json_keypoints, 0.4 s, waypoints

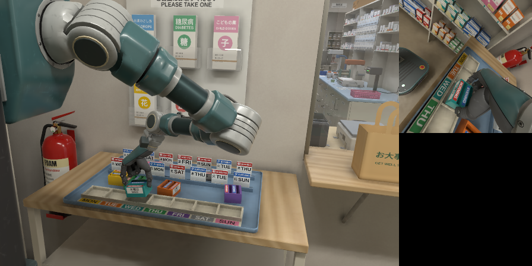R 395 -93 74, 2 -15 -99, 2 99 -15, 41, tips 15 9 124, 15 87 125, 6 45 63, -10 43 56, -22 42 50. Base. Camera -476 -450 527, 94 17 -28, 19 -98 3
{"arm": {"points": [392.6, -75.9, 192.6, 393.9, -123.8, 78.3, 395.2, -63.1, 69.4], "thumb": [15.1, 9.2, 124.3], "index": [14.5, 86.6, 125.3], "middle": [6.1, 44.7, 63.0], "ring": [-9.9, 43.1, 55.6], "little": [-21.7, 41.8, 50.5]}, "base": [0.0, 0.0, 0.000]}

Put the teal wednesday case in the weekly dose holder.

{"arm": {"points": [397.1, -75.8, 178.9, 394.3, -114.9, 63.2, 395.1, -69.3, 56.9], "thumb": [16.1, 27.3, 122.3], "index": [16.0, 67.6, 124.3], "middle": [6.1, 44.7, 62.9], "ring": [-10.0, 43.4, 55.4], "little": [-21.3, 41.8, 50.5]}, "base": [-0.1, -0.1, 0.000]}
